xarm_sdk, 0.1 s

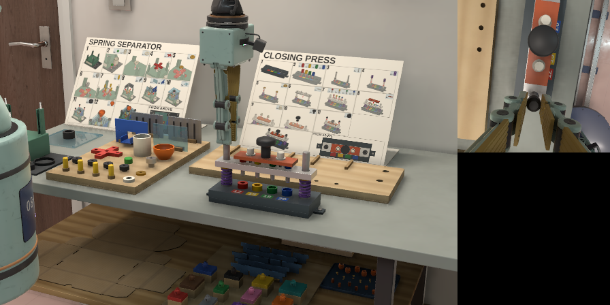R 574 83 158, 0 0 -100, -52 -85 0, 22. Base. Camera 387 -1381 579, 12 94 -30, 99 -13 0
arm.set_servo_cartesian([574.1, 82.9, 158.3, -180.0, 0.1, -31.4])
arm.set_gripper_position(104)
base.move(0.0, 0.0, 0.0)

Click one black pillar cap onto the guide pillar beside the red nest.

arm.set_servo_cartesian([574.1, 82.9, 151.3, -179.9, 0.0, -31.4])
arm.set_gripper_position(61)
base.move(0.0, -0.1, 0.0)
